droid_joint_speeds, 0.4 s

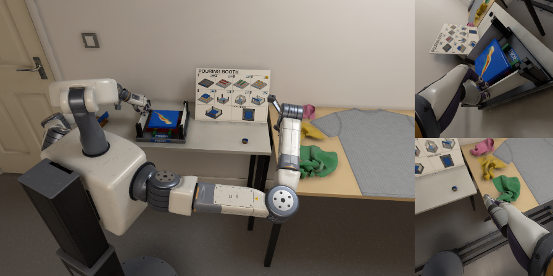R joints 76 70 -54 90 90 -90 50, 541 -391 1054, -24 48 -84, 85 -31 -42, 28, tips 55 104 74, 27 140 101, 4 153 102, -18 145 98, -40 123 85. L joints 46 55 -39 86 82 -59 -46, 633 346 898, 27 9 -96, -56 82 -7, 3, tips 14 -36 125, 23 -51 126, 7 -56 124, -10 -43 56, -22 -42 51. Torso joints 661. Base. Camera -362 -614 1846, 67 37 -65, 48 -88 -1

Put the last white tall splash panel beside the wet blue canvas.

[0.00, 0.00, 0.00, 0.00, 0.00, 0.00, 0.00, 0.70, 0.000, 0.000, 0.000, 0.000, 0.000, 0.000, 0.000, 0.000, 0.000, 0.000, 0.000, 0.000, 0.000, 0.000, 0.000, -0.04, 0.24, 0.13, 0.27, -0.14, 0.06, 0.61, 0.72, 0.001, 0.021, -0.004, -0.001, -0.031, -0.004, -0.003, -0.020, 0.000, 0.001, 0.005, 0.012, 0.001, 0.004, 0.012, 0.000, 0.000, 0.000, 0.000]
